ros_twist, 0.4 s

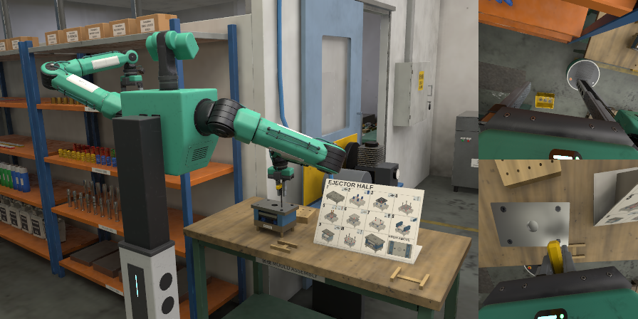R 493 -229 214, 6 -1 -100, 8 -100 1, 15. L 301 504 642, 0 0 -100, 0 -100 0, 110. Base. Camera -1069 -1122 773, 79 57 -22, 58 -82 -4

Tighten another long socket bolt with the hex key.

right_twist: {linear: {x: -0.003, y: 0.009, z: 0.005}, angular: {x: -0.01, y: 0.00, z: 2.08}}
right_gripper: {position: 0.000}
left_twist: {linear: {x: 0.000, y: 0.000, z: 0.000}, angular: {x: 0.00, y: 0.00, z: 0.00}}
left_gripper: {position: 0.110}
cmd_vel: {linear: {x: 0.000, y: 0.000}, angular: {z: 0.000}}
